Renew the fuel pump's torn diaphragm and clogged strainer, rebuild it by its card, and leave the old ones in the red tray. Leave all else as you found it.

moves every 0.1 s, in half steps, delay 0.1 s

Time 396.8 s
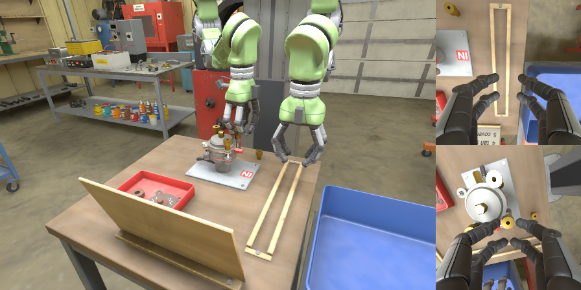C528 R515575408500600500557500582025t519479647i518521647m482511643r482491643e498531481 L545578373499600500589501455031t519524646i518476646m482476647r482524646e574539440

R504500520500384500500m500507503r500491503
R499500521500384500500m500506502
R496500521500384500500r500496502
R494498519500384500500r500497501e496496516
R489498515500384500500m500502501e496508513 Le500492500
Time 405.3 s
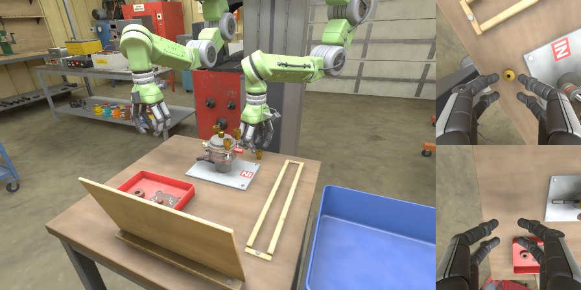C528 R446578423500600500589500455032t518476646i518524647m482524646r482476647e484532487 L527599426500600500420500441031t519524646i518476646m482476647r482524646e593540465

hold
L501502501
L501500501
hold
Lt500498500i500502500m500503500r500498500
Lt500496500i500504500m500505500r500496500
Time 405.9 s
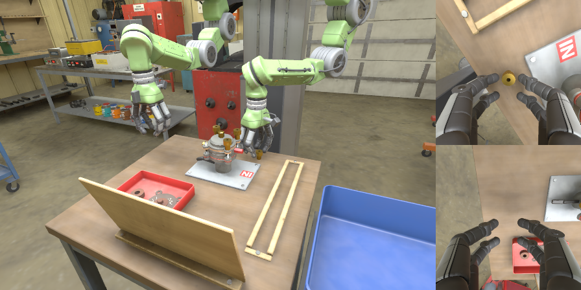C528 R446577422500600500589500455032t518476646i518524647m482524646r482476647e484532487 L527602426500600500419500441031t519523646i518476646m482477647r482523646e594541466

Li500504500m500505500
Lt500496500i500504500m500505500r500496500
Lt500496500i500504500m500505500r500496500
Lt500496500i500504500r500496500
L501496501t500496500i500504500r500496500
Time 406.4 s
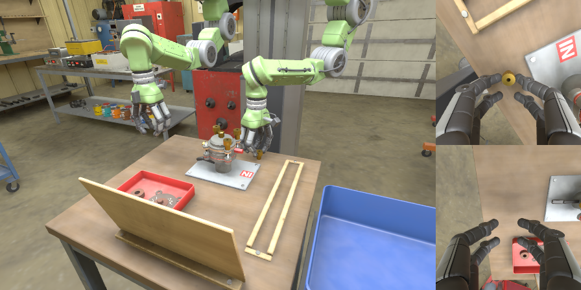C528 R446577422500600500589500455032t518476646i518524647m482524646r482476647e484532487 L527602426500600500419499441020t519518646i518482646m482484647r482518646e594541466

L501486501t500495498i500508497m500508496r500493497
L501472501t500489495i500517492m500517492r500485493
Re499506499 L499452501t500485493i500524489m500522489r500479490
L499438501500498500500m500516492r500485493
L497430500501494499500t500484493i500523490m500513494r500487494
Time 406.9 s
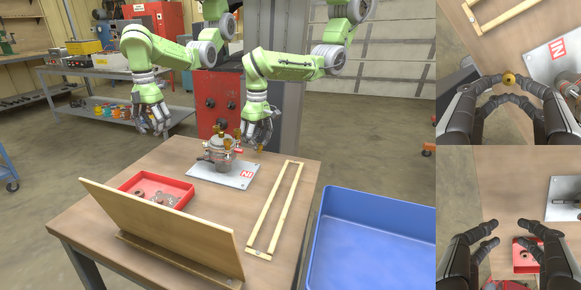C528 R446578422500600500589500455032t518476646i518524647m482524646r482476647e484532487 L527594426499600500419499441016t519516646i518484646m482496642r482507642e594539466

L494428500501490499500
L490424499500484500500
L486420498499474499500
L474422495499456499500
L464432491501440499500
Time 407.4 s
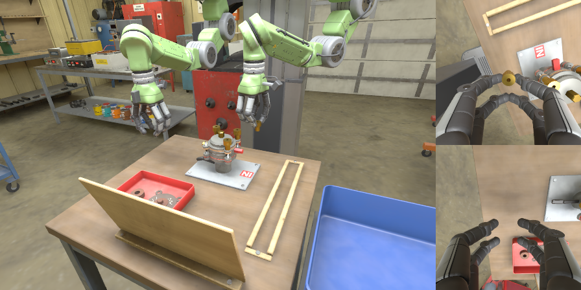C528 R446577422500600500589500455032t518476646i518524647m482524646r482476647e484532487 L524573425500600499431499427016t519516646i518484645m482496642r482507642e590532463

L454456485501422501500
L448478482500410500500
L447492481500404500500e448498473
L451498482500404500500e455494477
L457498482499404501500e458496480
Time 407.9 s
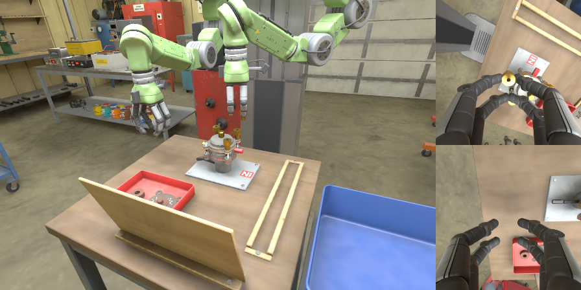C528 R446578422500600500589500455032t518476646i518524647m482524646r482476647e484532487 L510565419501600500513500401016t519516646i518484645m482496642r482507642e573528454

L458498480499402501500e461498480
L461498480500402503500e461494480
L464498480500402503500e467492483
L468498478499402501500e467494483
L471498476500402500500e468494481
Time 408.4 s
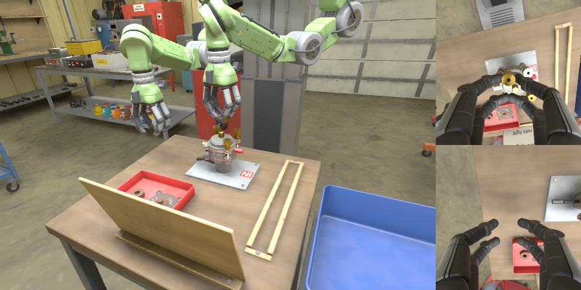C528 R446577423500600500589500455032t518476646i518524647m482524646r482476647e484532487 L500565414500600500582500443016t519516646i518484645m482496642r482507642e565527449

L475498471499402501500e471492481
L479498470499402501500e474492481
L483500465500402503500e475496480
L486500459499404501500e477496478
Re499498499 L489510465499416501500e479506478
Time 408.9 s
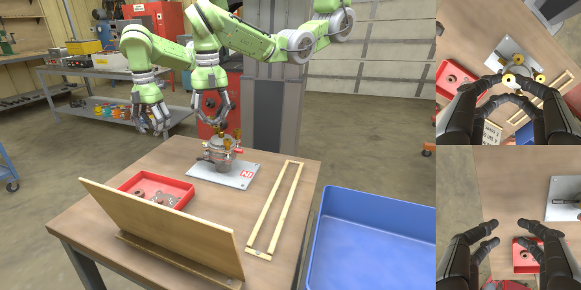C528 R446578423500600500589500455032t518476646i518524647m482524646r482476647e484532487 L493565405500600500595500531016t519516646i518484645m482496642r482507642e557525444

L491518472499432501500
L497524483499458501500
L500524494499480501500
L501516501
hold
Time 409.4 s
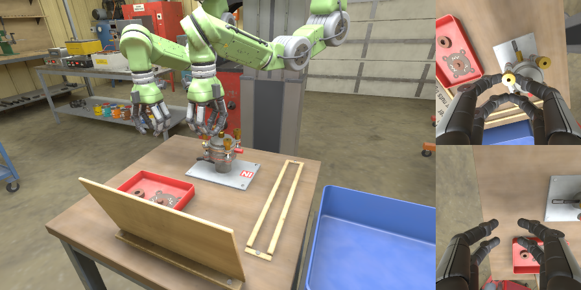C528 R446578422500600500589500455032t518476646i518524647m482524646r482476647e484532488 L491571399500600500573500569016t519516646i518484645m482496642r482507642e554529440

hold
hold
hold
L501504501
L501508501
L501510501
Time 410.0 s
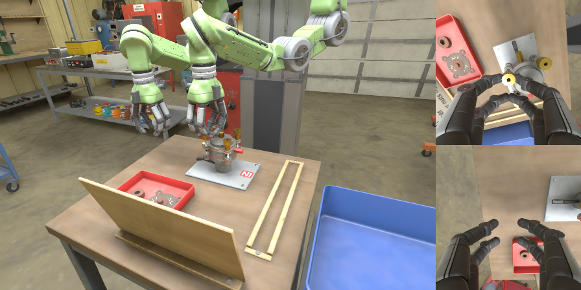C528 R446578423500600500589500455032t518476646i518524647m482524646r482476647e484532487 L491572399500600499573500569016t519516646i518484645m482496642r482507642e554530440

L501512501501500501500
L501512501
L503508500
hold
hold
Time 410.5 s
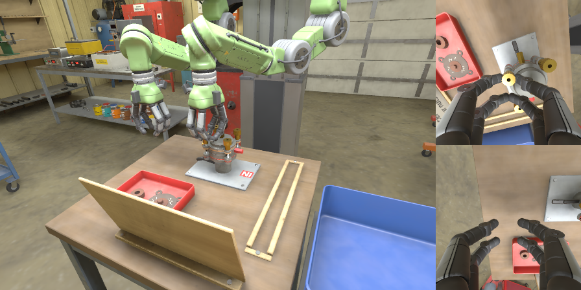C528 R446578423500600500589500455032t518476646i518524647m482524646r482476647e484532487 L491575399500600500573500569016t519516646i518484646m482496642r482507642e554531440

L501498501
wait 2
L500498500500506500500
L500498500500518500500
L494498497500556500500
L488498495500596500500
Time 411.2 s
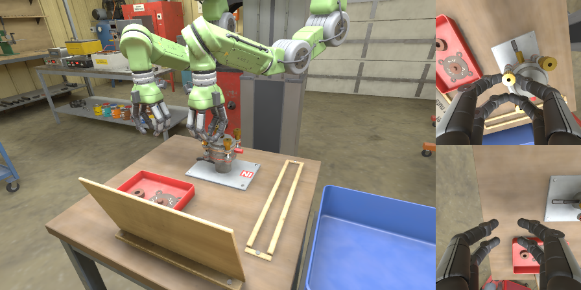C528 R446577423500600500589500455032t518476646i518524647m482524646r482476647e484532487 L491575399500600500577500564016t519516646i518484646m482496642r482507642e554531440

L484498496499614501500
L483498501499616501500e491476497
Re499508499 L485498505500616500500e490474499
Re498514496 L485498508500616500500e492476500
L488498510500616500500
